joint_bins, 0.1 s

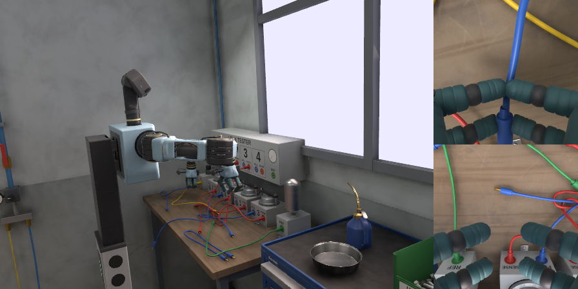R joints 88 59 -96 122 85 -84 -27, 399 -200 201, -1 0 -100, 0 100 0, 23, tips 18 -20 109, 19 20 109, -19 20 109, -19 -20 109. L joints 49 66 -70 89 75 -78 -82, 435 394 61, -10 2 -100, 25 97 -1, 0, tips 19 7 107, 19 -7 108, -19 -12 107, -19 11 107. Torso joints 825. Base. Camera -250 -1458 674, 42 89 -17, 89 -44 -7

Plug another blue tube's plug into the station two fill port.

128 128 128 128 128 128 128 52 128 128 128 128 128 128 128 128 128 128 128 128 132 113 128 101 126 129 122 0 128 128 128 128 128 128 128 128 128 128 128 128 128 128 128 128
